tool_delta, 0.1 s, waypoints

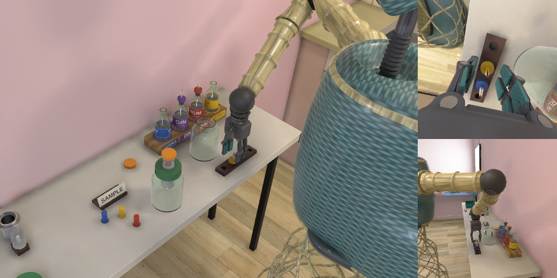R 188 1134 1318, 0 100 -1, -74 1 68, 48. Base. Camera 1197, 5 63 77, 100 -8 0

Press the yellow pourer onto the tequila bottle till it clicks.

R500499523500500500500 B500500500
